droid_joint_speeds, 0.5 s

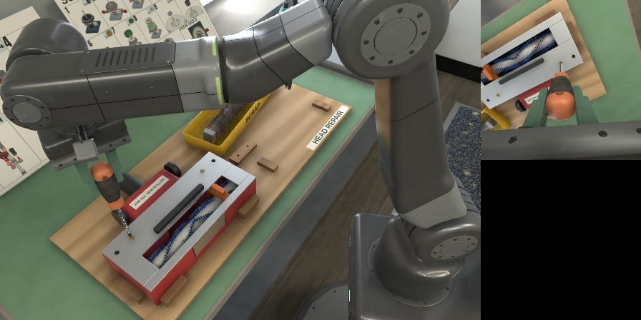R joints -15 33 59 0 87 64, 612 83 1122, 0 0 -100, 75 66 0, 31. Torso joints 444. Base. Camera 306 434 1600, 15 -66 -74, -98 -19 -3

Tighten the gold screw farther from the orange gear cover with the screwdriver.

[0.00, 0.01, -0.01, 0.01, 0.01, -2.20, 0.80, 0.000, 0.000, 0.000, 0.000]
